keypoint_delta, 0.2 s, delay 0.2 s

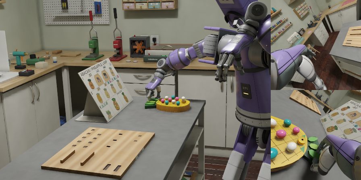R 82 689 2292, 0 100 0, -77 -1 -64, 8, tips 18 30 107, 18 62 108, 7 44 67, -10 42 59. L 309 318 1329, 0 100 -1, 80 0 60, 96, tips 15 12 123, 21 -106 124, 4 -106 125, -13 -107 122. Base. Camera 1569, -1 26 97, 100 4 0

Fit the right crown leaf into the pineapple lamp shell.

R500502500495500496507500506t500504498i501494498m500501499r500500499 L500500500 B500500500
